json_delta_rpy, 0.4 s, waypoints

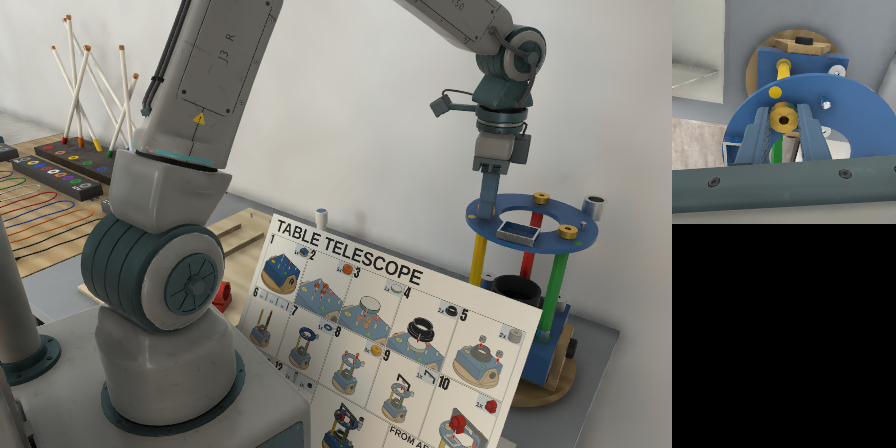R 541 -75 292, 0 -1 -100, 87 49 0, 23. Base. Camera -87 -481 619, 56 69 -45, 78 -63 1

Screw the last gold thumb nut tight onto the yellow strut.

{"arm": {"position": {"x": 0.9, "y": -0.2, "z": -0.2}, "rotation": {"roll": -0.1, "pitch": -0.6, "yaw": -56.3}, "grip": 0.14}}
